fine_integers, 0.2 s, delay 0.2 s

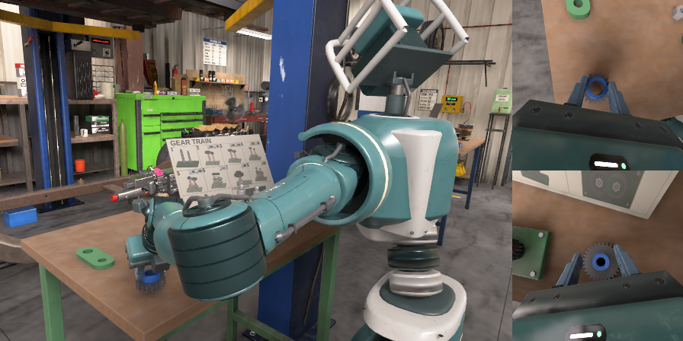R 438 -272 932, 55 20 -81, 35 -94 1, 58. L 390 360 912, 54 -20 -82, -35 -94 0, 37. Base. Camera -213 778 1305, 60 -77 -22, -78 -62 4
43826,-27245,93204,-28512,-5116,-9183,5846,39029,35951,91199,28494,-5102,9077,3745,0,0,0

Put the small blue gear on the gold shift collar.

43809,-27271,93209,-28510,-5104,-9182,5846,39532,29478,98122,28352,-5529,9012,2677,-4,11,0
